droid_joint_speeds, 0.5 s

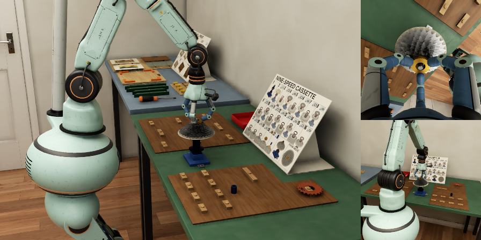R joints 23 13 122 5 39 164, 354 -148 156, 0 2 -100, -98 19 1, 33, tips 0 -25 132, 20 11 132, -23 12 133. Torso joints 291. Base. Camera -362 -1550 718, 40 86 -33, 91 -42 -1

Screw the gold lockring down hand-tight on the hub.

[0.00, 0.00, 0.00, -0.01, 0.00, 0.02, 0.71, 0.000, -0.020, 0.006, 0.028, 0.010, 0.012, -0.025, 0.019, 0.011, 0.000, 0.000, 0.000, 0.000]
